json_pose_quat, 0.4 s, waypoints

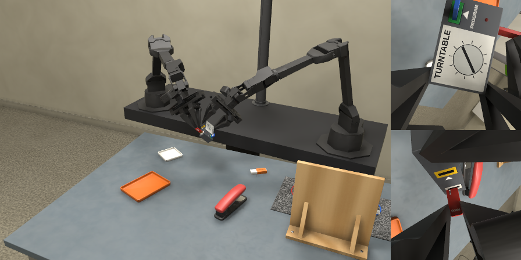R 480 20 201, 32 59 -74, -9 79 60, 11. L 411 33 182, 39 -61 -69, 48 -51 72, 44. Camera 1488 631 773, -76 -47 -45, -51 86 -2
{"right": {"position": [0.480, 0.020, 0.201], "rotation": [0.170, 0.010, 0.932, 0.321], "gripper": 0.011}, "left": {"position": [0.411, 0.033, 0.182], "rotation": [0.384, 0.863, 0.316, 0.087], "gripper": 0.044}}

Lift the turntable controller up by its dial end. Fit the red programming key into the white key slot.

{"right": {"gripper": 0.001}, "left": {"position": [0.410, 0.031, 0.183], "rotation": [0.387, 0.862, 0.318, 0.083], "gripper": 0.034}}
